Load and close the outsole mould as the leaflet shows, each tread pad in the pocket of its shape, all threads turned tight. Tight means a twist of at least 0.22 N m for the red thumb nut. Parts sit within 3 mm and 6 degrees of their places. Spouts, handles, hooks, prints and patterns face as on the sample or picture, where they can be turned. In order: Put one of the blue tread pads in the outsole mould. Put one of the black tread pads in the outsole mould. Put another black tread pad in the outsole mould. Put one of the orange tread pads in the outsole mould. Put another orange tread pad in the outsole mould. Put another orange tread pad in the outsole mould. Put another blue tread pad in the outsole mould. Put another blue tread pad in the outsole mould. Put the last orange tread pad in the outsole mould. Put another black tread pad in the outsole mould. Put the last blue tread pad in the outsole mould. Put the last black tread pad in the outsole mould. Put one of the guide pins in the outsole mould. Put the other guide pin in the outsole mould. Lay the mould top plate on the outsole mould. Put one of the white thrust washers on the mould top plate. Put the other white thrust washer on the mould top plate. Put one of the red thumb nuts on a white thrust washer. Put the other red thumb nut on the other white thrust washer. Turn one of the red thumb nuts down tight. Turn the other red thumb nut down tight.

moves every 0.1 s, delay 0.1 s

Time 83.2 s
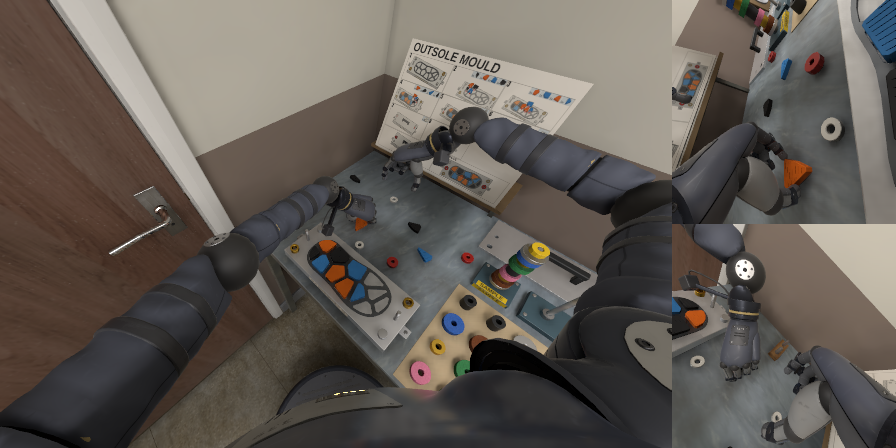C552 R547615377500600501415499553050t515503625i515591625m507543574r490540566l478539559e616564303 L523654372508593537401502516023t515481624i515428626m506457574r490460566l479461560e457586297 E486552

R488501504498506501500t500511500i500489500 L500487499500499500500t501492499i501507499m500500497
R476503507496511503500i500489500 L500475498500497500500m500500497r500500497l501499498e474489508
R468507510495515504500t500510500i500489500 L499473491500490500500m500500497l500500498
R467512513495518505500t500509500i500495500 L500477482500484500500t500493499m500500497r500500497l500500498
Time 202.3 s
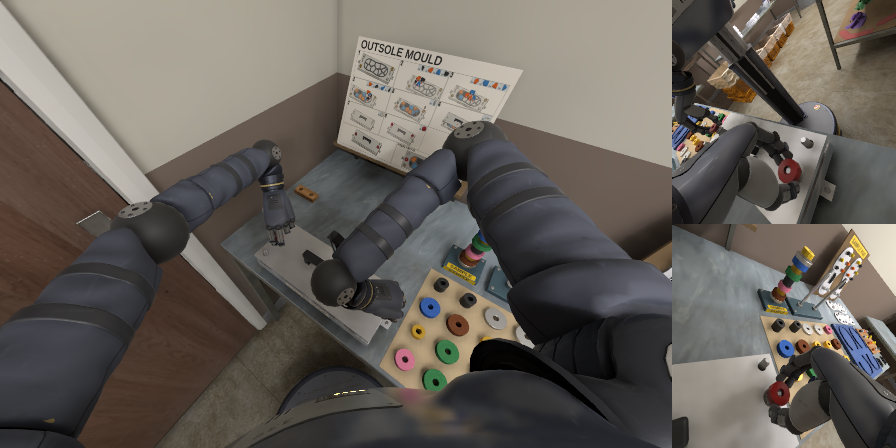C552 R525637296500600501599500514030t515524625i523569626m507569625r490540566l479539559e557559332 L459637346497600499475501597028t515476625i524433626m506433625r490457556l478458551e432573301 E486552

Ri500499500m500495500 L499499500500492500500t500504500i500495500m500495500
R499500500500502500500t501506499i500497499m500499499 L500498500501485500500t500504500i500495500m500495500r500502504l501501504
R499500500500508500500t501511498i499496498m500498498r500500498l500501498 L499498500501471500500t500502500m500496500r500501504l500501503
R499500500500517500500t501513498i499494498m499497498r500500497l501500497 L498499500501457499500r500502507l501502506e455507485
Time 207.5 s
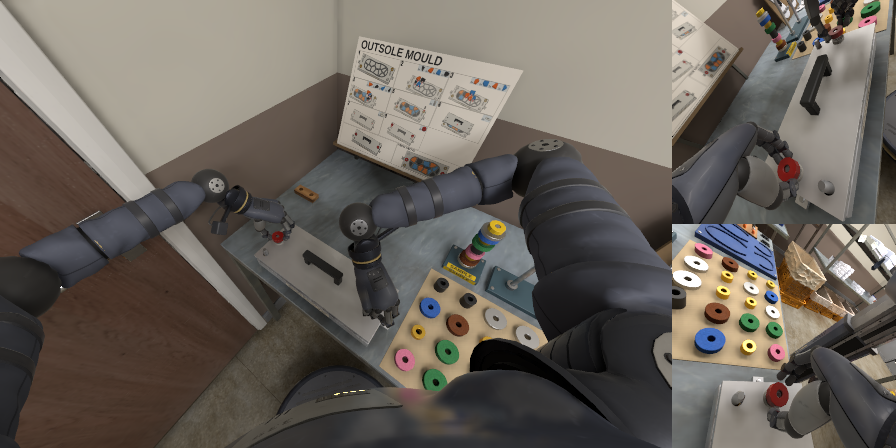C552 R525637297500600500541500409040t515520624i524574626m506574625r490540566l479539559e583563326 L459638346499600500402499481026t515473624i524432625m506432625r491459557l479460552e393577281 E486552

R499500499500450500500e459494511 L501500500500557500500e551493535
R500500499500449500500 L500500499500558501500r500499499l500499499
R501501499501449500500 L501500499500558501500
R500502498500450500500 L501500499500558501500
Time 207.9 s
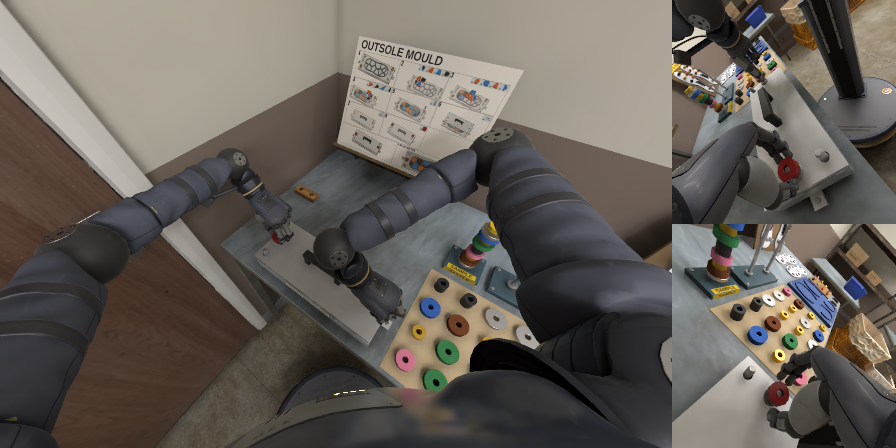C552 R525637297500600500594500467040t515520624i524574626m506574625r490540566l479539559e566561331 L459638346501600500425500566026t515473624i524432625m506432625r490458557l478458552e413575295 E486552

R499502499500463500500 L500500499500544501500
R500501499500483499500 L500499499500521501500
R500500499
R500499499500500500500
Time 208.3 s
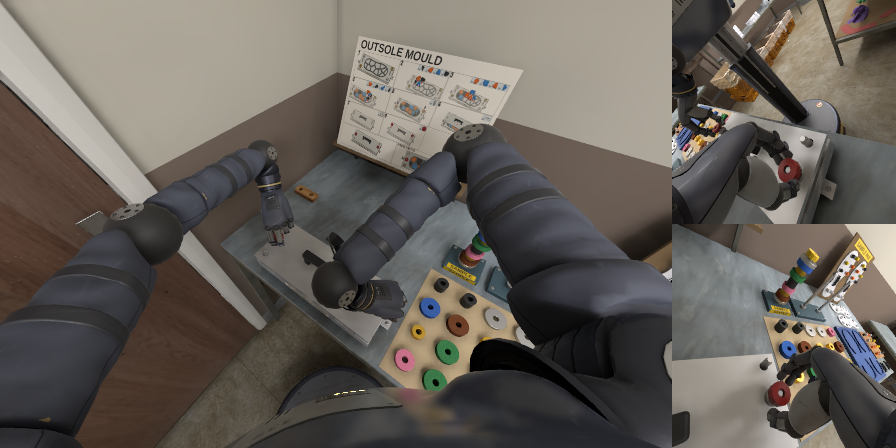C552 R525638296500600500598500519040t515520624i524574626m506574625r490540566l479539559e557560332 L459637346501600500475501597026t516474624i524433625m506433625r490457556l478458551e429573301 E486552

hold
Rt500501500i500498500m500499500 Lt499488497i499505499m500503499
Rt500505500i500494500m500495500 Lt500494499i499502500m500501500
Lt500501500i500499500m500499500
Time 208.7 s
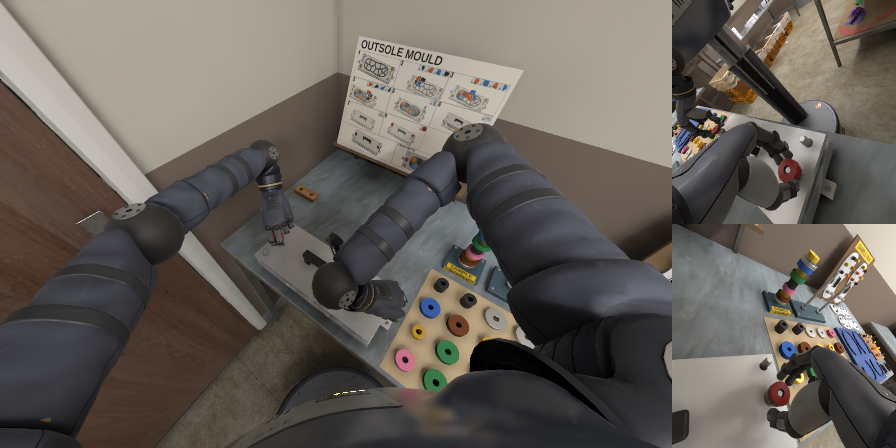C552 R525637296500600500598500519039t515520624i524574626m506574625r490540566l479539559e557560332 L459637346501600499476501597026t516474624i524433625m506433625r490457556l478458551e430573301 E486552

R500500500501501500500t500505500i500494500m500495500 L500499500501499501500t500502500i500498500m500498500
Rt500504500i500494500m500495500 Lt500502500i500497500m500497500
R500500499500501500500t500499500i500499500m500495500 L499499500500495501500t500503500i500496500m500496500e496495500
Rt500499500m500495500 L499499500500488500500t500504500i500496500m500496500r500501502l500501502
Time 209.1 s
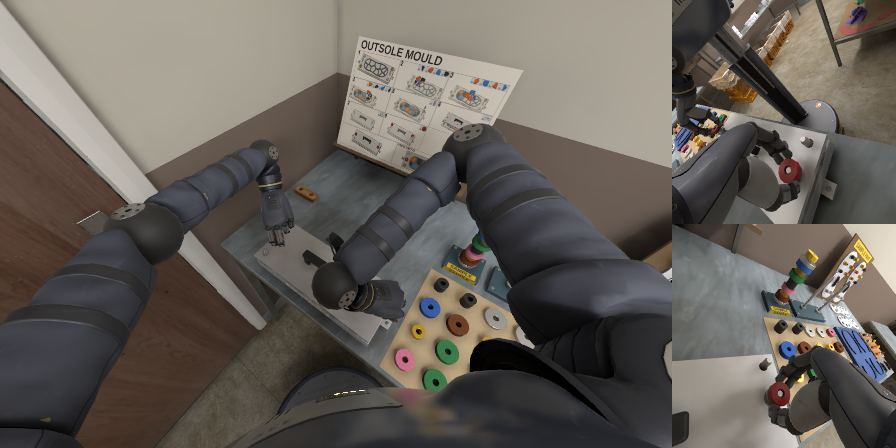C552 R525637297500600501598500519029t515524625i524568626m506568625r490540566l479539559e557560332 L459637346500600500475500597030t516477625i524431625m506431625r490457556l478458551e429573301 E486552

R499500500500505500500t500505499i499495499m500499499 L499499500500475500500m500497500r500501504l500501503
R499500500500512500500t501510498i499493498m500498498r500500498l500501498 L499500499500461500500t499502500m500498500r500503505l501502506
R499500500500527500500t501512497i499493498m500497498r500500497l501500497e514502499 L498500499500452500500r500501506l500501503
R499500500500544500500t501509498 L498499500501448500500l501502504
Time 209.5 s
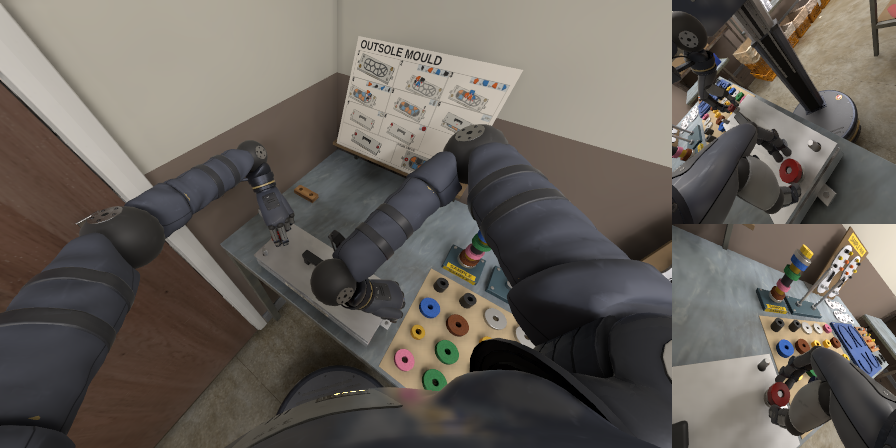C552 R525637296500600501599500513028t515524624i524567626m506567626r490540566l479539559e558560332 L459637346500600500450500587038t516480625i524427625m506427625r490459559l478459553e420573298 E486552

R500500500500554501500r500500497l501500497 L499499500501448499500r500499503l501501503e447507470
R500500500500557501500t502507499r500500497e541506492 L500499499501448499500r500500502l501501503
R500500500500556501500l500500498 L500500499500449499500r500500502
R500500500500554501500t502508499r500500497l500500498e544503486 L500500499500451499500l500500501
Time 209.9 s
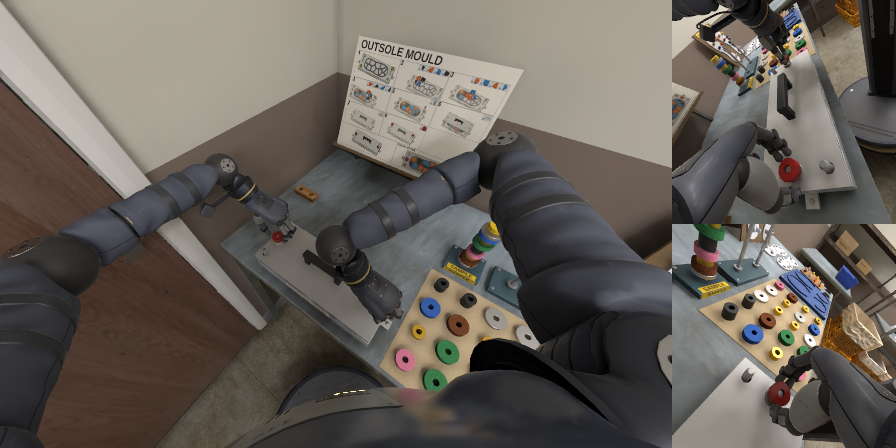C552 R525637297500600501580500440027t514525624i524567626m506567625r490540562l479539555e572562329 L459637346499600500402499520039t515480625i524427625m506426625r490459564l479461558e399576287 E486552

R501500500500551500500 L500500499501454499500r500500501
R501500500500546500500r500501497l500501498 L501499499501458499500
R501500500500543501500t502509498e539499480 L501499499500461499500e487502485
R501500500500543501500t502510498m500496499r500501498l500501498 L501500499500461500500e495521484
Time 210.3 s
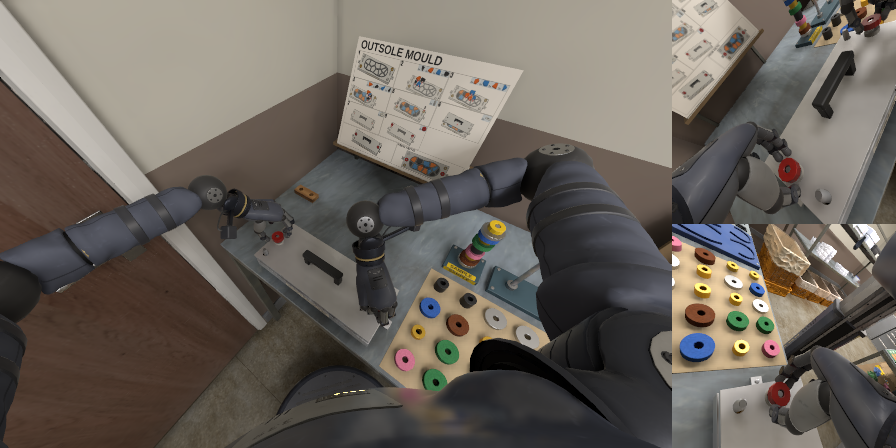C552 R525638297501600501517501401027t514525625i524567625m506567625r490540559l479540553e590564323 L459637346499600500411500454039t515480625i524427625m506426625r490460566l479461559e387574277 E486552

R500500500500544501500t502511498r500501498 L501501499500459500500e503538483
R501500499500547500500t503512497i499493498m500495498l500501499 L500500500500457500500e513547485
R501500499500551500500r500501499 L500500501500453500500
R501500499500553501500r499502499 L500500501500450500500
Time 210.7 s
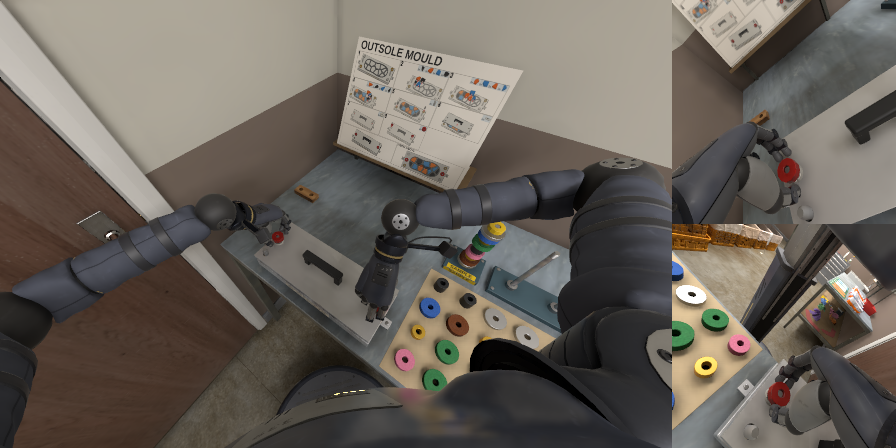C552 R525638297501600501452501412027t514525624i524566625m506567625r490541557l478541551e607563312 L459637345500600500452500412039t515480625i524427625m506426625r490460566l479461559e388588270 E486552

R501500499500550501500l500501500 L500501500500454501500
R501500499500545500500 L500503500500459501500
R500500499500533500500 L500503500500469501500
R500500499500516501500 L500502500500484501500
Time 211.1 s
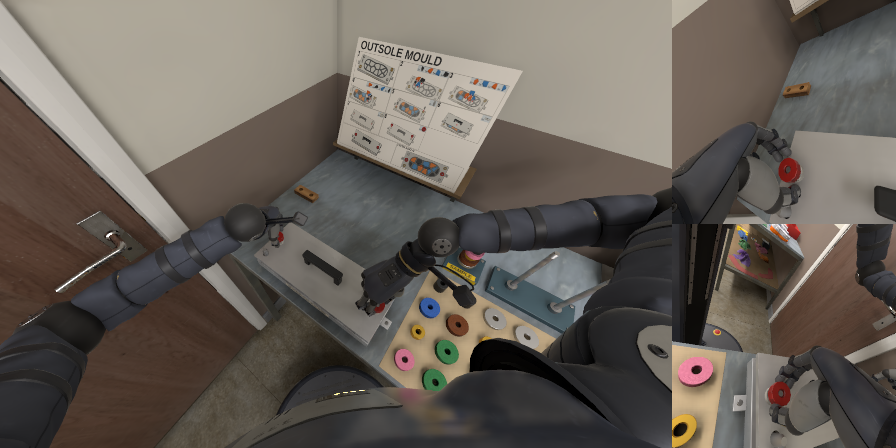C552 R525638297501600500406501467027t515526624i524567625m506567625r490543556l478542551e620562297 L459637346501600500517500401039t515480625i524427625m506426625r490460566l479461559e398598273 E486552

hold
Rt503510498i499493499
Rt503507499i499494499m500496499
R500499499t501504499i500497499m500498499 Lt500494500i500505500m500505500
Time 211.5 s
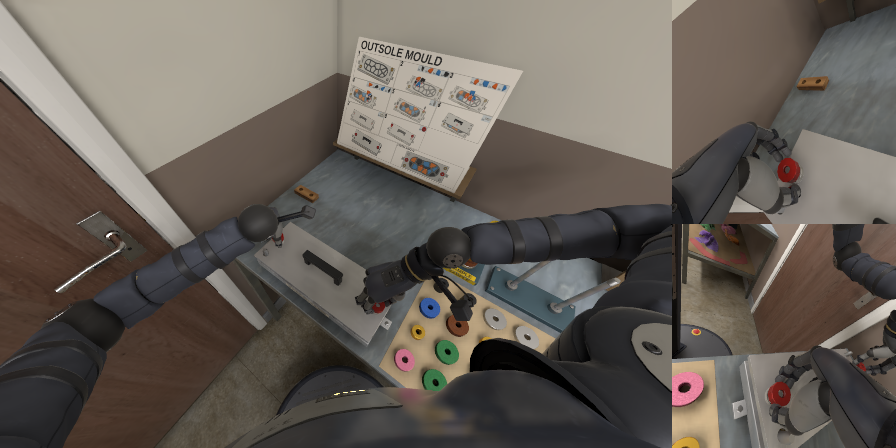C552 R525638297500600500402500481026t515526624i524567625m506567625r489543556l478542551e622562294 L459638345500600501531501405039t515480625i524427625m506426625r490460566l479461559e401600274 E486552

Rt500501500i500500499m500501500 L500500499499501500500
Rt500499500i500502500m500502500 Li500505500m500505500
R500499499500499499500t500498500i500503500m500503500 Lt500495500i500505500m500505500
R500499500500495499500t500496500i500504500m500504500 L500500500500501500500t500495500i499500500m500501500
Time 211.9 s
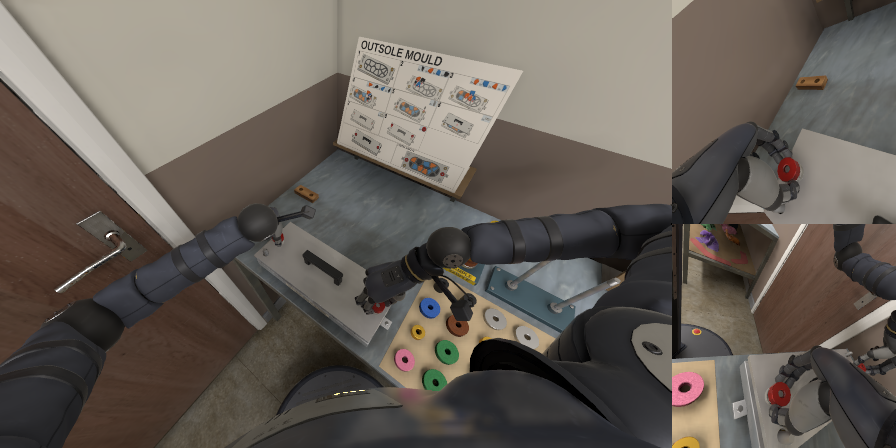C552 R525638297500600500402500481028t515525624i524567625m506568625r489543556l478542551e622562294 L459638345500600500530500405030t515476625i524430625m506430625r490460566l479461559e401600274 E486552

R500498500501489500500t500496500i500505500m500504500r500499502l500499501 Lt500499500i499501500
R500498500500478500500r501497503l501498505 L500500499500504500500t500495499i499503499m500503499
R500499500500464500500r500499505l500499503 L500500499500510500500t501491497i500506498m500505498r500500497l500500498
R499500501500455500500m500501500r500499503l501498505 L500500500500521500500t501489497i499508498m500507498l501500497
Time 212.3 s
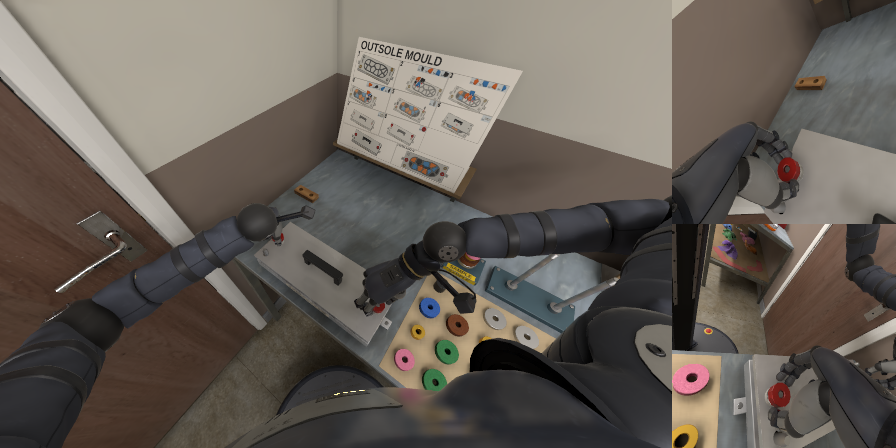C552 R526637296500600501407501464038t515521624i524573625m506573625r490542557l478541552e620562298 L459638346500600500527500404028t515474625i524430626m506431626r490460566l479461559e400599274 E486552

R499500500500450500500r500501505l501499504 L500500500500539500500r500500497
R499500500500450500500r500499505e462502536 L500500499500550500500i499507499r500500497l501499497
R499500500500453500500r500499505 L500500499500551499500r500500497e472465498
R500500500500457499500l500500502 L501500499500548499500l500500498e477452509
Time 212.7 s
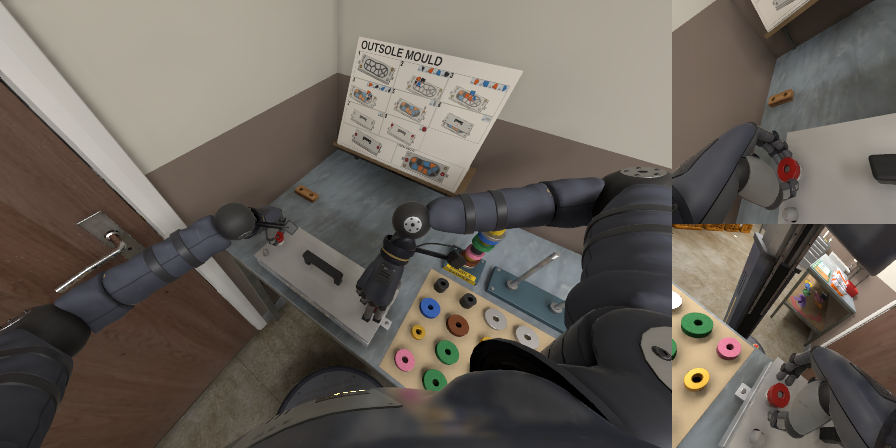C552 R526637297500600501452500412039t515520624i524573625m506574625r490541563l479539558e608563311 L459638345499600500477500403026t515473624i523431625m506432625r490460562l479461556e392594270 E486552

R500500500500461499500 L500500499500543499500r500500497l500500498e486450515
R500500500500464500500 L500499499500539499500e496463515
R500500500500466500500 L500499500500538500500r500499497l500499498
R500500499500465499500 L500500500499539500500
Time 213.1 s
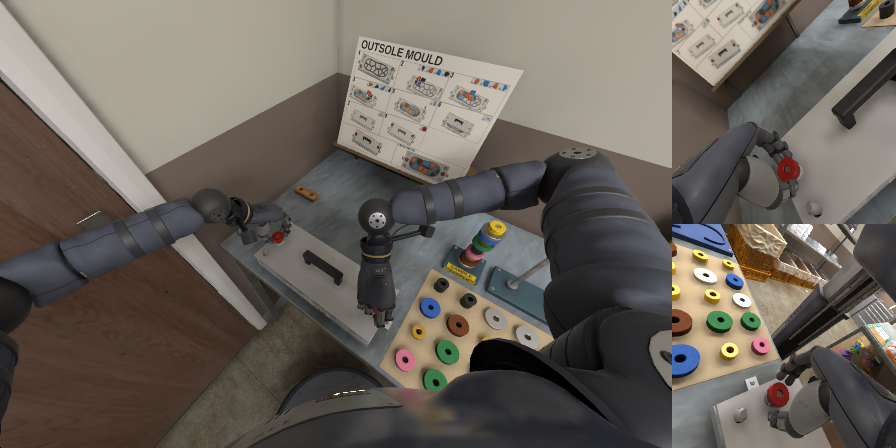C552 R525637297500600500510500401039t515520624i524573625m506574625r490540566l478539560e593564321 L459638345500600500423500436026t515473624i524432626m506432625r490460559l479460554e385575275 E486552

R500500499500463499500 L500500499499541500500
R499500500500461500500e466496513 L500500499500544500500t500489497r499499499l500499499
R499500500500456500500 L500500499500550500500
R500499499501451500500 L500500499500555500500
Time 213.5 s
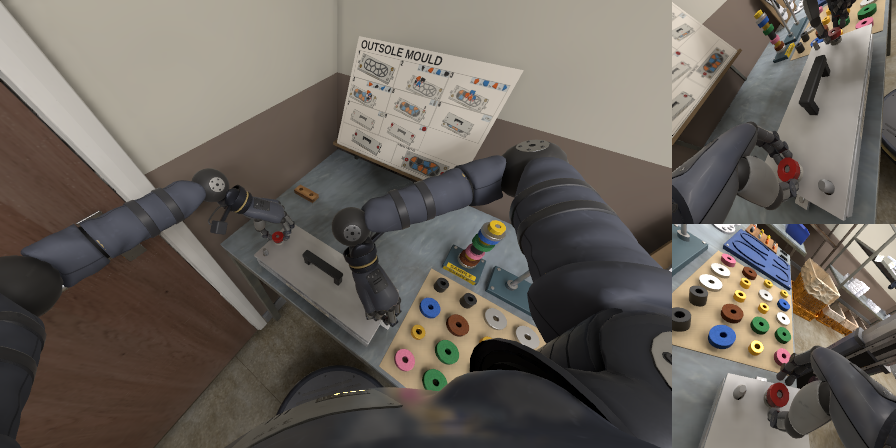C552 R525637296500600500561500421039t515520624i524573625m506574625r490540566l478539560e579563327 L459638346500600500400500491026t515473624i524432626m506432625r490459557l479459552e393577282 E486552

R500500499501449500500 L500500500500557500500r500499499l500499499e551493534
R500500499500449499500 L500500500500558501500
R500501499500448499500e462484506 L501500499500558501500
R500502499500452500500e463477504 L500500499500554501500
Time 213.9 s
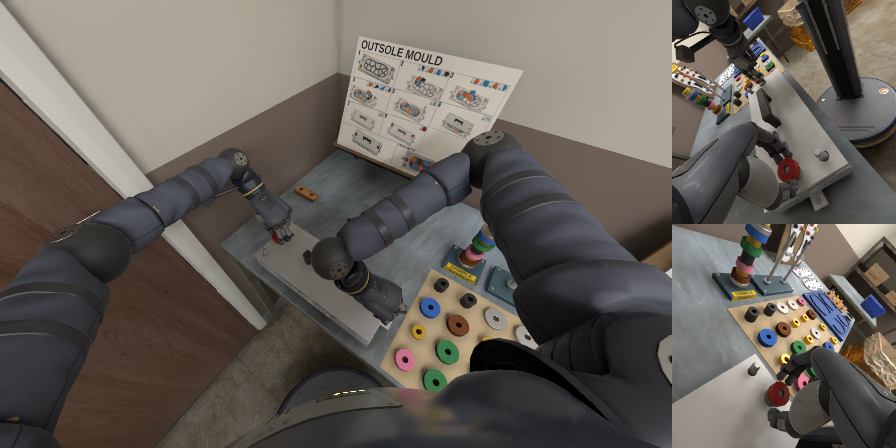C552 R525637297500600500599500484039t515520624i524573625m506574625r490540566l478539560e563562331 L459638346500600500426500567026t515473624i524432626m506433625r490458556l478458551e414575295 E486552

R500501499500470500500 L500500500500534500500
L500499500500513501500
R500500499500499500500
hold
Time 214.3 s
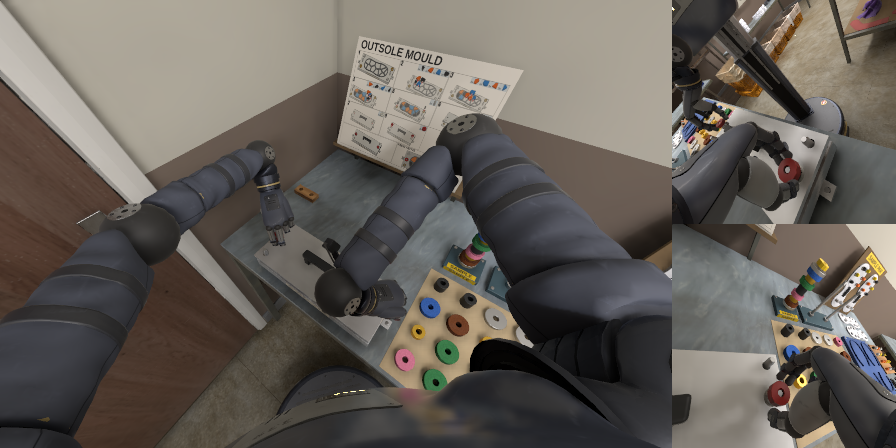C552 R525638296500600500595500530039t515520624i524573625m506574625r490540566l478539560e553556332 L459638346501600500469501595026t515474624i524433625m506433625r490458556l478458551e428573301 E486552

Rt500504500i500496500m500496500 Lt500491498i500504499m500503499
R500500500t500505500i500495500m500495500 Lt500497500i500501500m500501500
Rt500505500i500495500m500495500 Lt500501500i500499500m500499500
R500500500500501500500t500504500i500495500m500495500 Lt500502500i500498500m500498500
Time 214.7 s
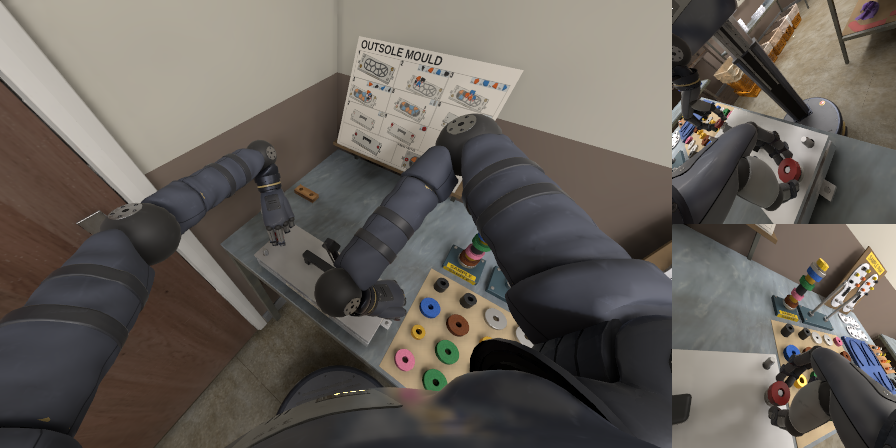C552 R525638296500600500595500530031t515524624i524569625m506570625r490540566l478539560e553556332 L459638346500600500469500595027t516475625i524432626m506433625r490458556l478458551e429573301 E486552

Rt500504500i500494500m500495500 L499499500500498500500t500503500i500497500m500497500
R500500500500501500500t500499500i499500500m500495500 L499498500500493500500t500504500i500496500m500496500
R499500500500502500500t501504499i499498499m500499499 L500498499500487500500t500504500i500496500m500495500r500500503l501502503
R499500500500508500500t501509498i499496499m500498499r500500498l501500498 L500499499500475500500r500501504l501503504
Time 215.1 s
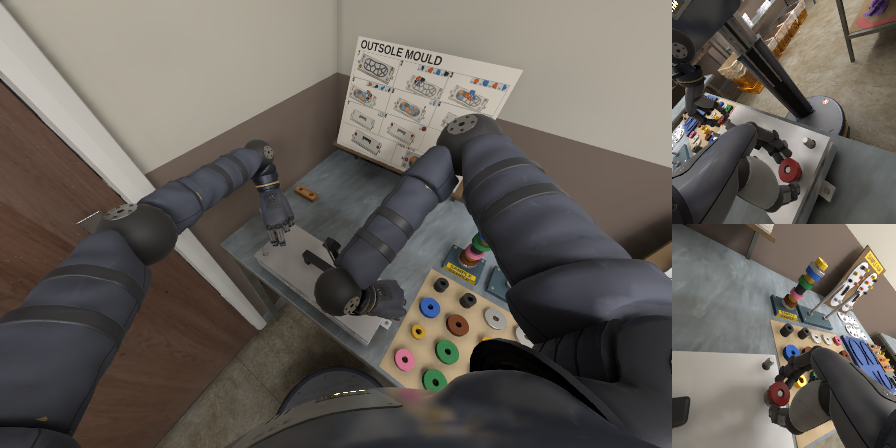C552 R525638296500600500596500528029t514524625i524568626m506567626r490540566l478539560e553556332 L459637346500600500463500593034t515478625i524428626m506429626r490458556l478458551e427573300 E486552

R499500499500517500500t501512497i499494498m500497498r500500497 L499500500501464500500r500502507l500502504e462504487
R500500500500534500500t502510498m500495498l501500497 L498500500501458499500r500500504l501502503
R500500500500549500500t502510498i499494499r500500497l501500497 L499500499500457499500r500500504l501502503
R500500500500556500500i499493499m500494498r500500497e537506496 L500499499500457499500r500500502l501501503e458506476
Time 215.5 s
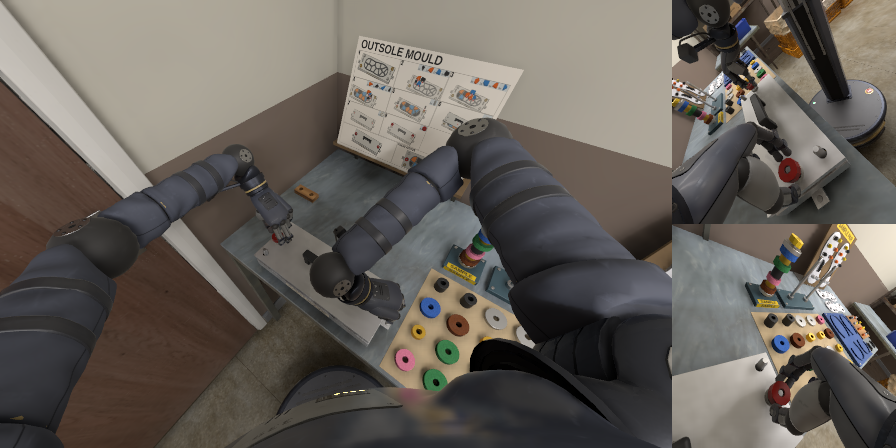C552 R525638297500600500600500492027t514526624i524568625m507568625r490540564l479539557e558557332 L459637346499600500421499561039t515480624i524426626m506426626r490459562l479461556e413574295 E486552

R501500500500557501500t502510498r500500497l500500498 L501499499500457499500r500500502
R501500500500557501500r500500497l500500498 L500500499500457499500r500500502
R501500500500557500500t502511497l500500498e548503486 L500500499500457500500l500500501e467498475
R501500500500557500500t502512497r500501497l500501498 L500500499500457500500r500501501
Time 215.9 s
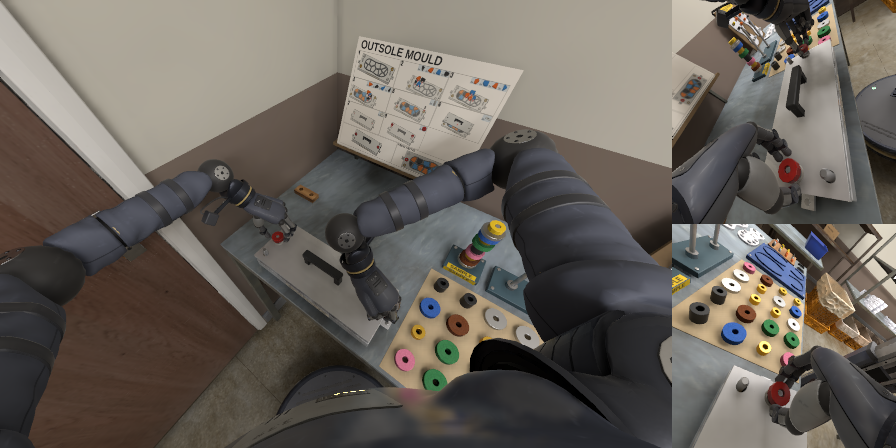C552 R525638297500600501567500426027t514525624i524567626m507567625r490540561l479539555e575561329 L459637346499600500401500510039t515480625i524426626m506426626r490459565l479462558e397577285 E486552

R501500500500557501500l500501498 L500500499501457499500r500501501l500499501
R501500499500554501500e550499474 L501499499501459499500
R501500499500551501500r500501498l500501498 L502499499500461499500e489504486
R501500499500552500500 L501500499499461499500e497525485
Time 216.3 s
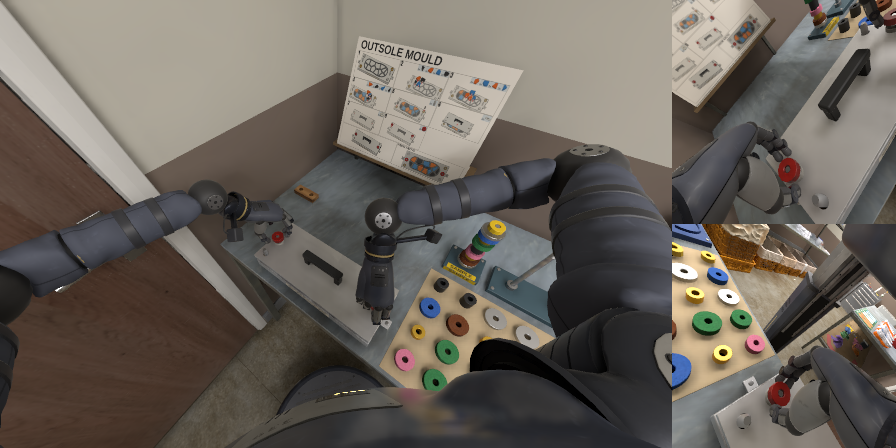C552 R525638297500600500481500402027t514525624i524567626m507567625r490541558l479540552e596562320 L459637346499600500417500444039t515480625i524426626m506426626r490460566l479461559e386574277 E486552

R501500499500554500500 L500501499499459500500e503534486
R501500499501552501500r499502499l500501500 L499500501501459500500
R501500499501548501500 L500501501501463500500
R501500498500541501500 L500502501500469500500
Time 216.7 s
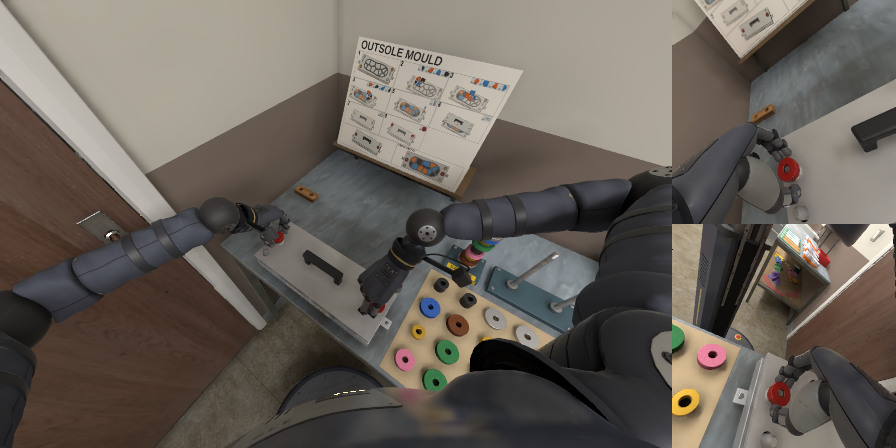C552 R525638297500600500417500444027t514526624i524567626m507567625r490542556l478542551e614560305 L459637345501600500462500408039t515480625i524426626m506426626r490460566l479461559e386584272 E486552

R500499498500523501500 L500502501500481501500
R500499499500507500500 L500501501500493501500
hold
hold
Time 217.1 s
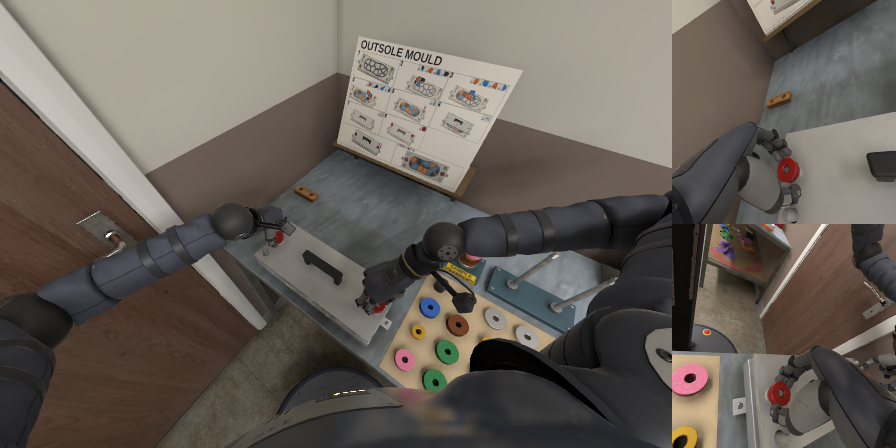C552 R525638297500600500404500471027t514526624i524567626m507567625r490543556l478542551e621560297 L459638345500600500484500401039t515480625i524426626m506426626r490460566l479461559e390589272 E486552

hold
hold
R500499498t504512498m499494498
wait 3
Rt503509498i500496499m500496499 Lt500495500i500506500m500505500
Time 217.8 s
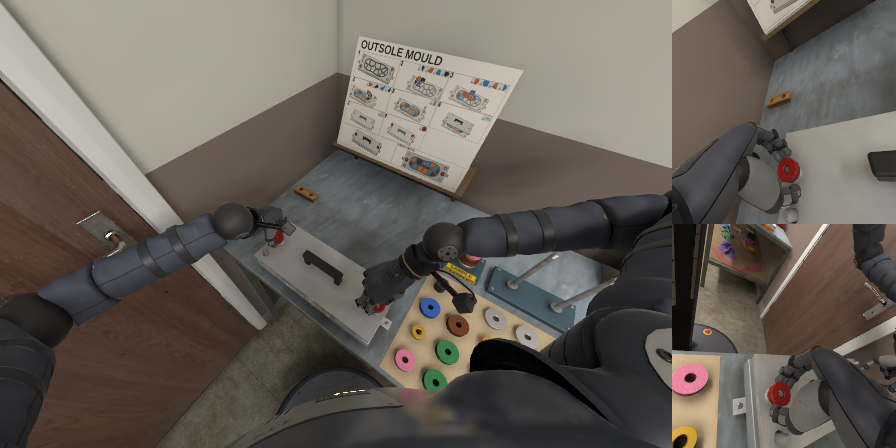C552 R525638297500600500405500470027t514525624i524567626m506567625r490543556l478542551e621560297 L459638345500600500484500401039t515480625i524426626m506426626r490460566l479461559e390589272 E486552

Rt501502500i500499500m500499500
Rt500499500i500501500m500501500 L500500499500501500500t500495500i500506500m500505500
R501499498500498500500t500498500i500502500m500502500 Lt500495500i500506500m500506500
R501498499501491500500t500497500i500504500m500504500 L500499499500501500500i500502500
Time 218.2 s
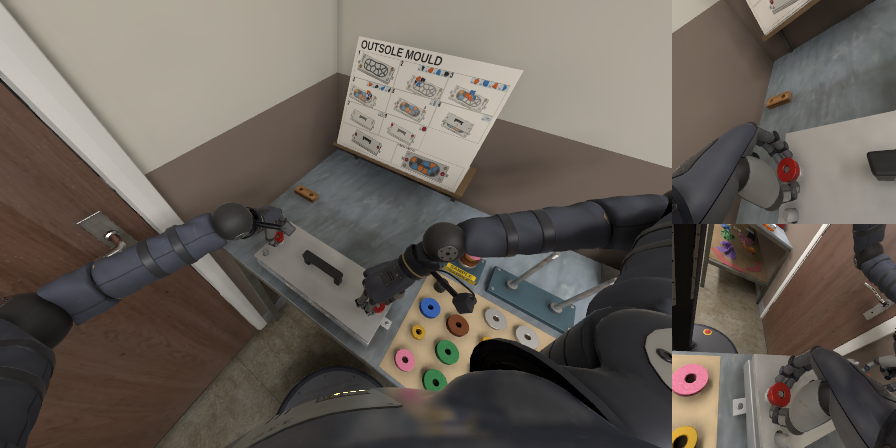C552 R525638296500600500405500470029t514524625i524567626m506568626r490543556l478542551e621560297 L459638345500600500483500401029t515476625i524432626m506431626r490460566l479461559e390589272 E486552

R500498500501482500500t500496500i500506500m500505500 L500500500500502500500t500498499i499503499m500501499
R499499501500467499500t501496500i500506500m500505500r500499502l500500503 L500500500500507500500t500494498i499505498m500503498r500500499l500500499
R499499501500455499500t501498500i500503500m500503500r500498506l501498505e470499534 L500500499500513500500t500492498m500504498r500500497l500500497
R499499501500452500500r500499504l501497506 L500500500500524500500l501500497e489482500
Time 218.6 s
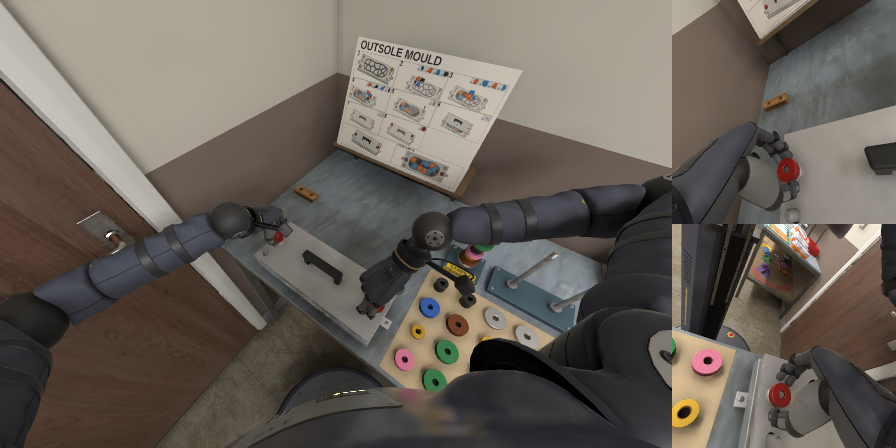C552 R526637297500600501422501438039t514520625i524574626m506574626r490542557l478542552e616560302 L459638346500600500476500403027t516475624i524433625m506432625r490460566l479461559e389588272 E486552

R499500500500456500500r501497504l501499503 L500500499500534500500r500500497
R499500499500459500500r501498504l500500502 L499499499500538500500r500500497l501499498
R500500499500460499500l500500502e463500526 L499499500500539500500t500491498i499506499l500500498
R500500500500460499500r500500502 L500500500500539499500t500490498m500505498r500500497l500500498
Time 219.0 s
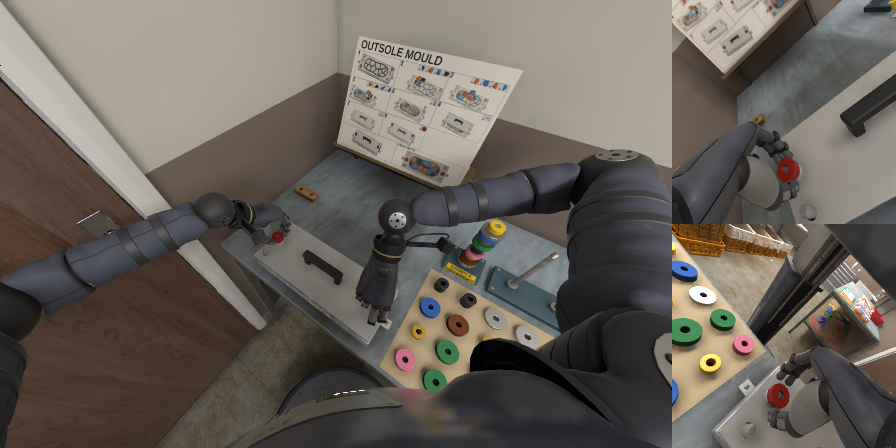C552 R525637296500600501476501403040t514520625i524574626m506574626r491539563l478540557e603561315 L459638345499600500433500426026t516474624i524433625m506432625r490460562l479460556e385580273 E486552

R499500500500460500500r499501502l501499502 L500500500500539499500i499507499r500500497l500500498
R499500500500458500500e461499519 L500499500500542500500l500499498
R500500500500456499500 L500500500500545500500r500499497l500499498
R500500500500452499500e456496516 L500500500500549500500l500499498
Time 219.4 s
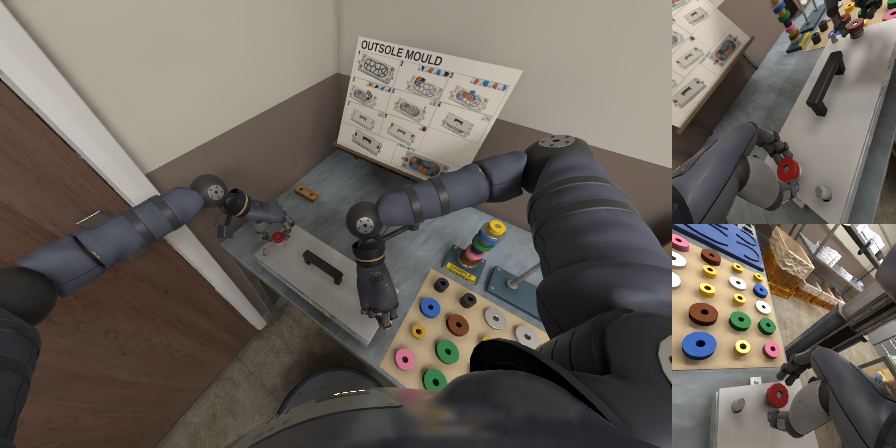C552 R525637296500600500537501407040t514520625i524574626m506574626r490540566l479539559e587561325 L459638346500600500403500477026t516474624i524433626m506432625r490460559l479460553e389579278 E486552

R499500499500447500500 L500500500500553500500
R500500499500443500500e455493511 L500500500500557500500r499499499l500499499
R500500499500442499500 L501500500500558500500
R500500500501441499500 L501500500500558501500e558484531
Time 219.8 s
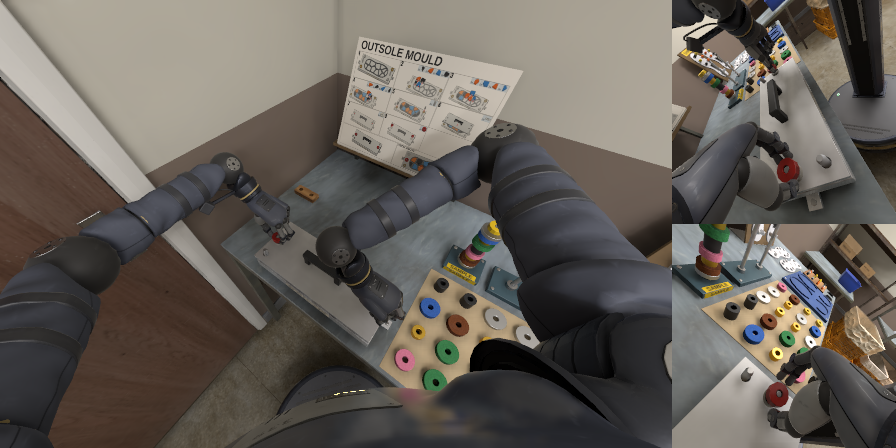C552 R525637296500600500593500462040t514520625i524574626m506574626r490540566l479539559e568559331 L459638346501600500415501553026t515474624i524433626m506432625r490459557l478459551e406579290 E486552

R500501499501441500500 L501500500501558501500r500498499
R500502499500453500500 L501500500500548501500
R501501499500476499500 L501500499500526501500
hold
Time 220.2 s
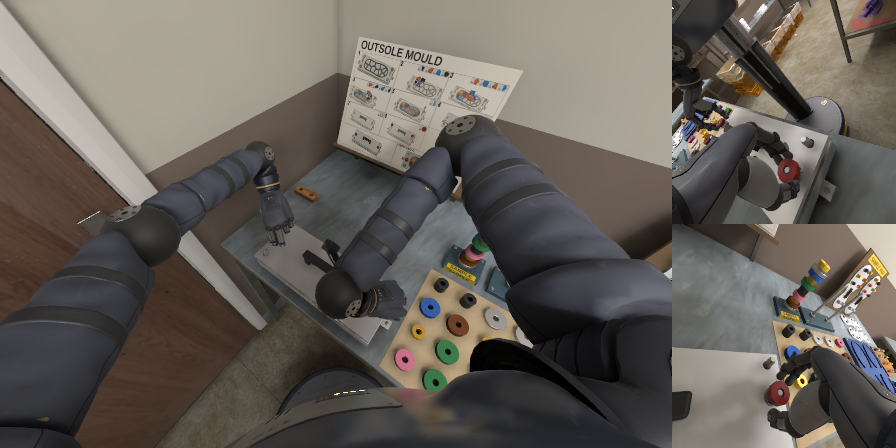C552 R525638296500600500593500536040t514520625i524574626m506574626r490540566l479539559e553556332 L459638346501600499472501596026t516475625i524434626m506433625r490457556l478458551e428574300 E486552

R499500499500500500500 L500500500
hold
Lt498488497i499505498m500503499
R501500500t501506500i500493500m500494500 Lt499493498i500503499m500501499
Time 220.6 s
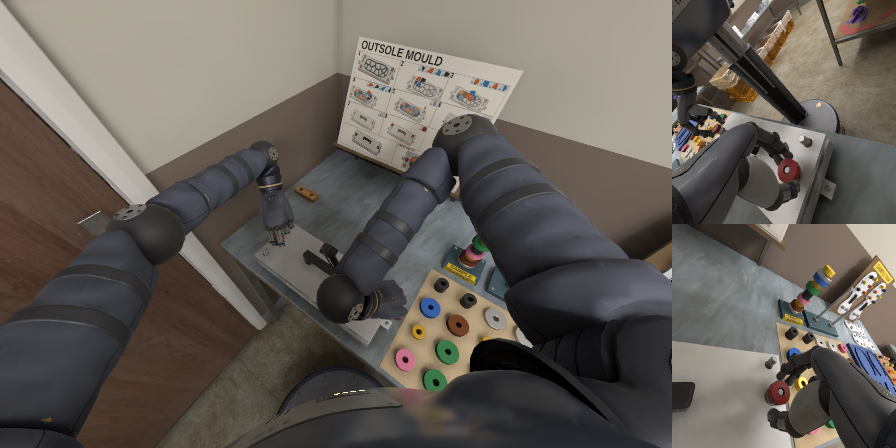C552 R525638296500600501593500537040t514520625i524574626m506574626r490540566l479539559e552556332 L459638346500600500475500597026t516475625i524434626m506434625r490457556l478458551e430573301 E486552

R501500500500501500500 Lt500499500i500501500m500501500
Rt500506500i500493500 L500499499500499500500t500502500i500499500m500499500
R500500500500501500500t500505500i500498500m500494500 Lt500503500i500498500m500498500
Rt500500499m500494500 L500499500500497500500t500504500i500496500m500496500
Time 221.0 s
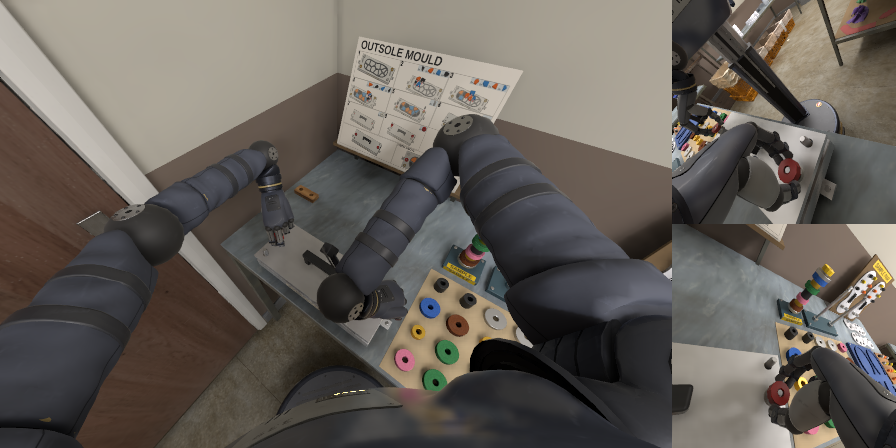C552 R525638296500600501593500537029t515525625i524568626m506568626r490540566l479539559e552556332 L459638346500600500474500597029t517477625i524433626m506433625r490457556l478458551e429573301 E486552

R500500499500501500500t500502499i499496499m500499499 L500498500500491500500t500505500i500493500m500495500r500501502l500501501
R500500499500504500500t501506498i499494498m500498498 L499498500500481500500t499503500m500496500r500502504l501502503
R499500500500510500500t501512498i499492498m500497498r500501498l500500498 L498500500500467500500t499501500r500503505l501502505e468503491
R499499500500522500500t501514497i499492498m500495498r500500497 L498500499500458500500t499499500i500499500m500498501r500501506l500501503
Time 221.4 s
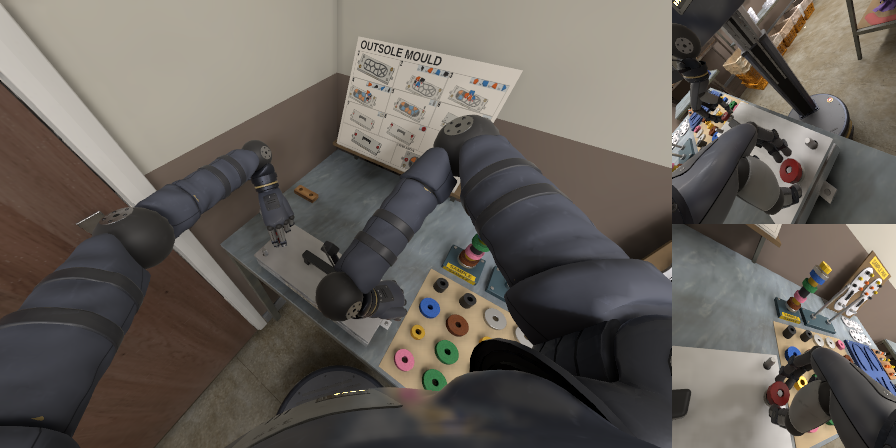C552 R525638296500600501595500532028t515525624i524567626m506567625r490540566l479539559e552556332 L459637346500600500455500589039t516481625i524426626m506428625r490459559l478460553e425574300 E486552

R500499500500538500500t502510498i499494499m500497499l501500497 L499500499500454500500
R500500500500549501500m500496499r500500497 L500500499500453500500r500500504l500500502
R501500500500553501500r500500497l501501497e535505496 L500499500500453499500e455506472
R501500500500554500500i499493498 L500499499501454499500r500500502
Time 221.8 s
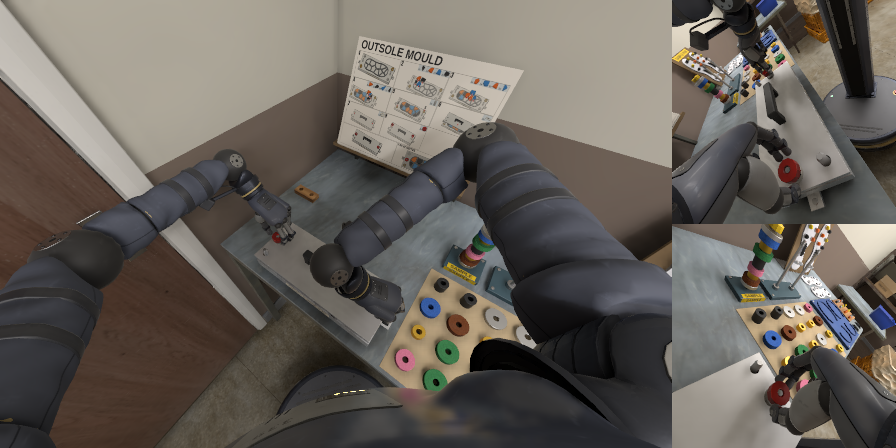C552 R525638296500600501597500474027t514526624i524567626m506567625r490540562l479539556e561559331 L459637346499600500409499541039t515480625i524426626m506426626r490460564l478461556e407577292 E486552

R501500500500554500500t502511498r500500497l500500498 L500500499501454500500l500500502
R501500500500552501500t503512497r500501497l500500498e544504488 L500500499500455499500r500500501
R501500500500549501500t503513497i499493498m500495498l500500498 L501499499500457499500
R501499500500547501500r500501498l500501498e543500484 L501500499500459500500l501500501e479489484
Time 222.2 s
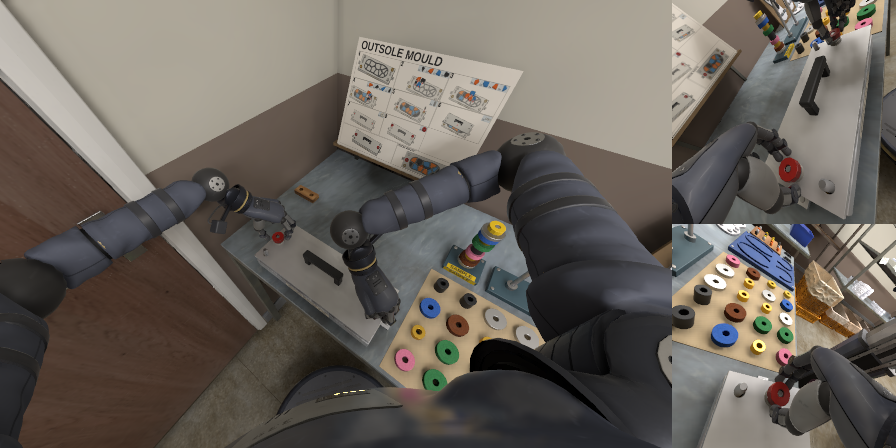C552 R525638297500600501550500413027t514525624i525566626m506566625r490540559l479540553e578561328 L459637346500600500403500476039t515480625i524426626m506426626r490460566l478461558e392578280 E486552

R502499500500546501500r500501498 L501500499500461500500e486497487
R502500499500545501500l500501499 L501500499500461499500e493515485
R502500499500547500500 L501500498500459499500e502533484
R502499499500551500500t504513497r500501499l500501499 L500500500500456500500
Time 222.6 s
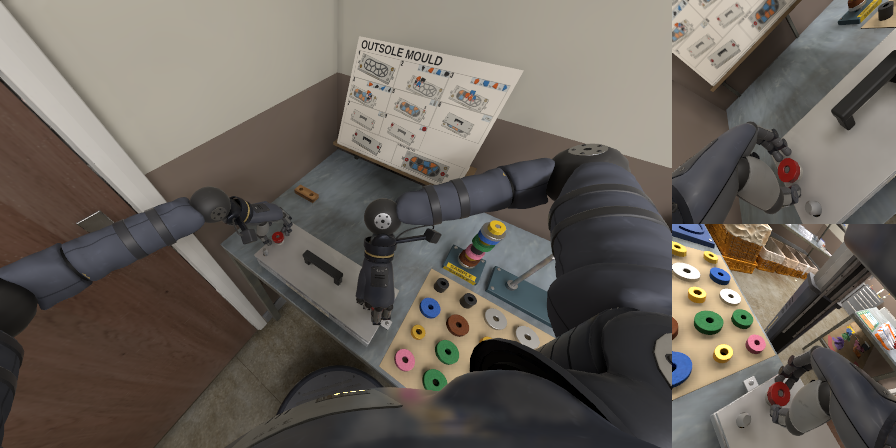C552 R525638297500600500483501401026t514525624i525566625m506566625r490541557l478541552e596561320 L459637345500600499433500426039t515480625i524426626m506426626r490460566l479461559e386578274 E486552

R502500498500553501500 L500500501500453501500
R502500498501553501500e541496462 L501499501501453501500
R502499498501549501500 L501500500501456500500
R501500498500544501500 L500501500500461500500
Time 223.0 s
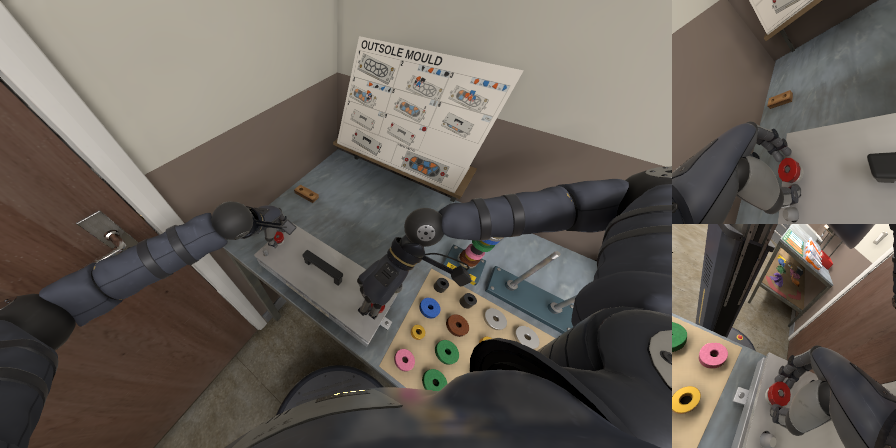C552 R525638297501600501418501442026t513526624i525567626m506567625r490542556l478542551e614561306 L459637345500600500493500400039t515480625i524426626m506426626r490460566l479461559e390590272 E486552

R501500497500538500500 L500503500499467501500
R501499497500523500500t505513497i498492498r499501500 L500502500499480501500
L500501500500492501500
R500499498501501500500
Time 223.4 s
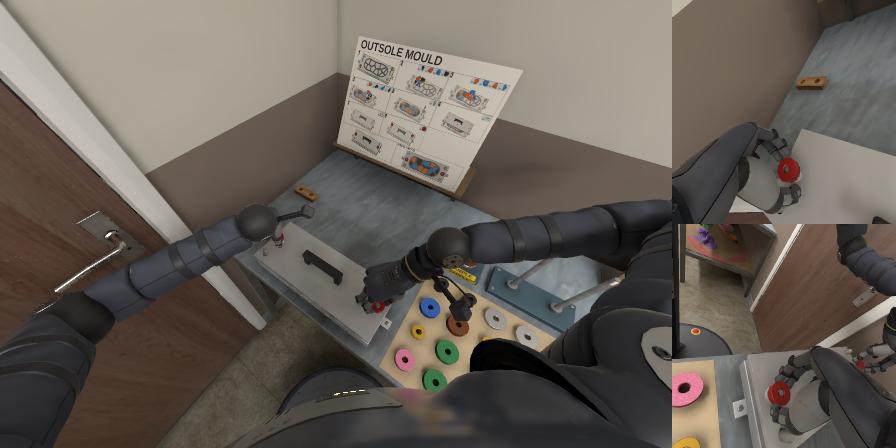C552 R525638297500600500401500484026t514526624i524567626m506567625r490542556l478542551e622560295 L459638345501600500532500405039t515480625i524426626m506426626r490460566l479461559e399596276 E486552

hold
L501500499
hold
hold
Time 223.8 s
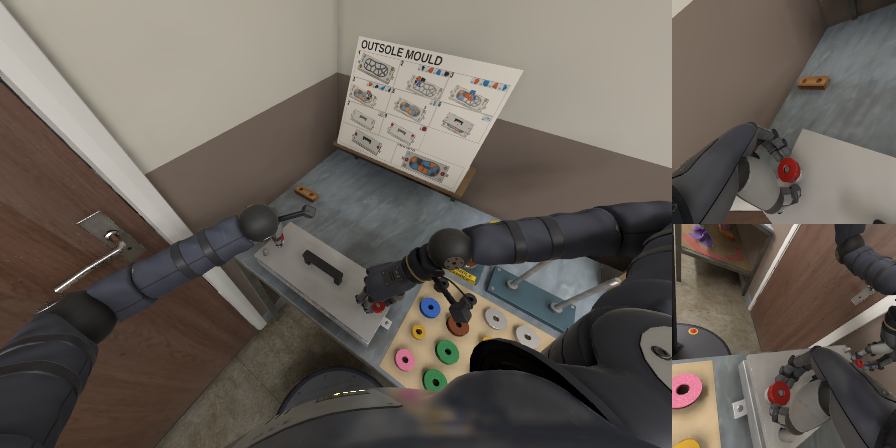C552 R526638297500600500401500485026t515526624i524567626m506567625r490543556l478542551e622561295 L459638345500600501532500405039t515480625i524426626m506426626r490460566l479461559e400596276 E486552

R500499497500498500500t502506499i499496499m500497499 Lt500494500i500506500m500506500
Rt499500500i500499500m500500501 L500500499500501500500
Rt500499500i500502500m500502500 Li500506500m500506500
R500499497501497500500t500497500i500503500m500503500 Lt500495500i499506500m500506500
